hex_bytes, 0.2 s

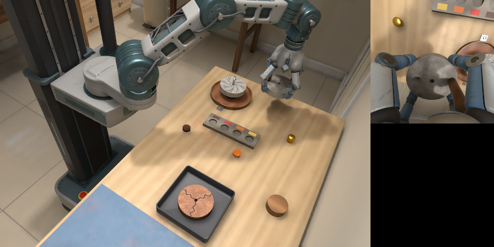R 367 658 806, 0 100 0, -37 0 93, 96, tips 0 -58 157, 57 0 157, 0 58 157, -58 0 157. Base. Camera 791, 4 74 67, 100 -5 0

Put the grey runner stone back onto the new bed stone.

8E292E77481181143A7DE800800800800800800800800800800800800800800800
